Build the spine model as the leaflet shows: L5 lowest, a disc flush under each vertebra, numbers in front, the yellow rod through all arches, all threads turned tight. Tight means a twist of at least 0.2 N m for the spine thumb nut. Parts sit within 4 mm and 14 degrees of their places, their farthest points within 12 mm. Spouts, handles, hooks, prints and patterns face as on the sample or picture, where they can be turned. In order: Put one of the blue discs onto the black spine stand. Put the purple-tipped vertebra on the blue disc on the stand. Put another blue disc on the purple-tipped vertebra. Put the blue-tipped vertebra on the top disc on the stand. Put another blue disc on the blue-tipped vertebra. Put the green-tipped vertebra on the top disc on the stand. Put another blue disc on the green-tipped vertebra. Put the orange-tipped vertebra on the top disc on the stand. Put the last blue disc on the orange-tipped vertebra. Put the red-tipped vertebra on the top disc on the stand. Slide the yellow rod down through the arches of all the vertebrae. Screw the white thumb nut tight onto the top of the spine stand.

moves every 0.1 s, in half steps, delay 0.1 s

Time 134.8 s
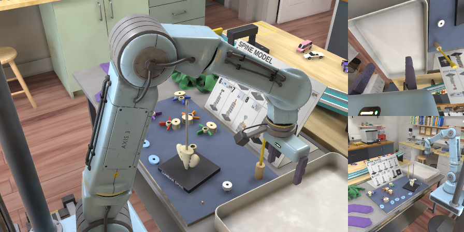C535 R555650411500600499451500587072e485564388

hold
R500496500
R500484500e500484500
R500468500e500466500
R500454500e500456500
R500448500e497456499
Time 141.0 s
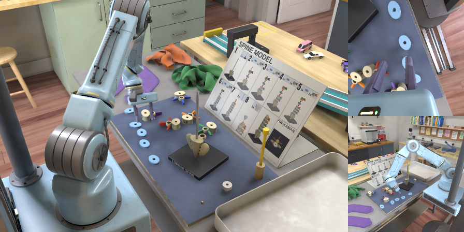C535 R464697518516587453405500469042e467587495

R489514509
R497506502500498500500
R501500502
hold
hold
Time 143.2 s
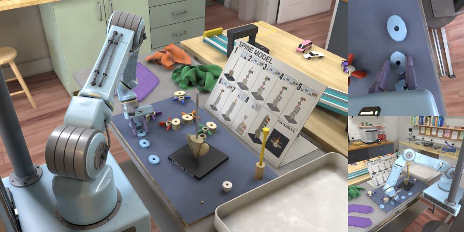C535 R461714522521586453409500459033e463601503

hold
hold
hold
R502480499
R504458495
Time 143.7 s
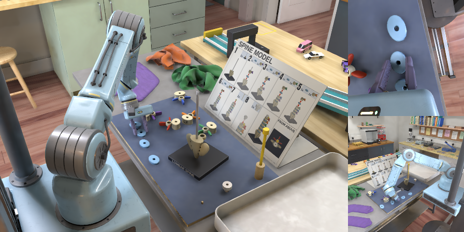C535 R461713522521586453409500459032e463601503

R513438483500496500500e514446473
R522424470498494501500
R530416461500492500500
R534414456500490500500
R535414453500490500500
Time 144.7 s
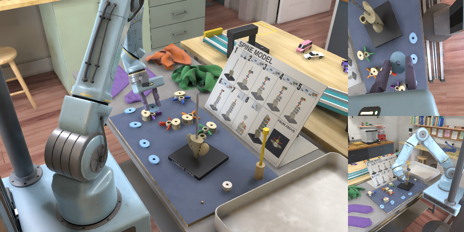C535 R477671502528586457416500446032e467564477

R537418449498488501500
R539420448500490500500
R541422444500490500500
R544426442500490500500
R548434440499490498500
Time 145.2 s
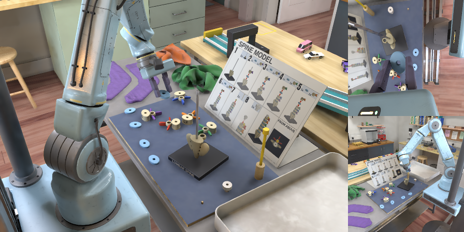C535 R487649488532586460422500437032e465548454

R547446438499490498500
R539468448500492500500
R527488464500494500500
R516498483
hold
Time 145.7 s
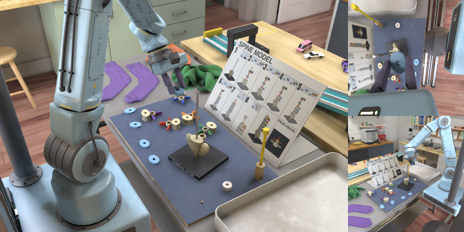C535 R498639474535586462427500432032e460540437

hold
hold
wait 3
R508500514
R519500531
R531502547
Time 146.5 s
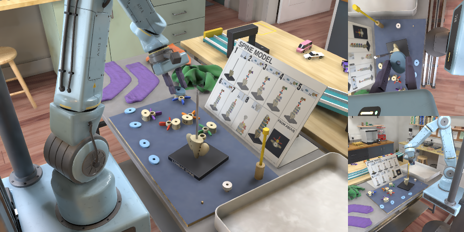C535 R498639475535586462427500432032e461540438

R536502555
R532500548
R522500531
R509500515
hold
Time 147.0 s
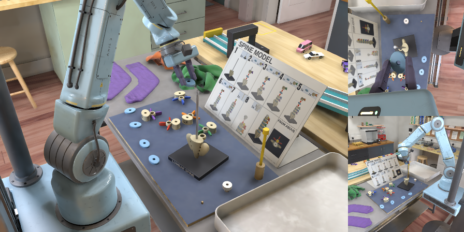C535 R506639487535586462427500432032e467545446

hold
hold
hold
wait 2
R516500483
R531504470498498501500
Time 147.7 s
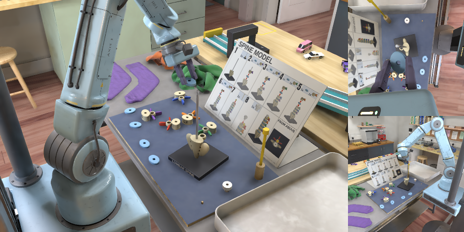C535 R506639488535586462427500432032e467545447

R531508467
R521512477
R512516488
R504522495
R500542500
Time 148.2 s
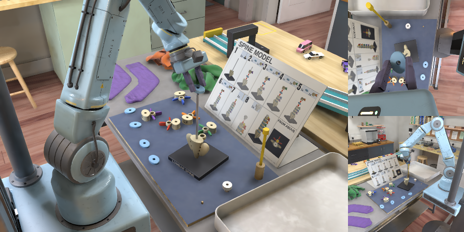C535 R513643482535586462428499431032e469545445

R500564500
R501586502
R501602502
R501610502
R500612500
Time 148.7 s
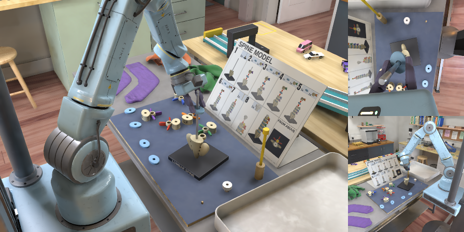C535 R512664482535586462427498431032e477552455

R500604500501500497500e541562559
R501592502e535560554
R500566500e521544539
R500538500e509526523
R500516500
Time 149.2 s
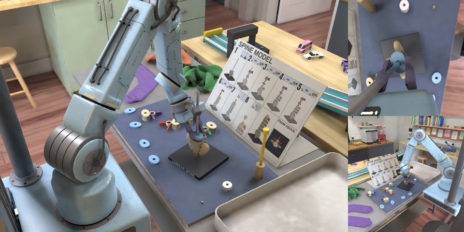C535 R512688482535585462427499431032e486568470

hold
hold
R500502500501500502527
hold
hold
hold
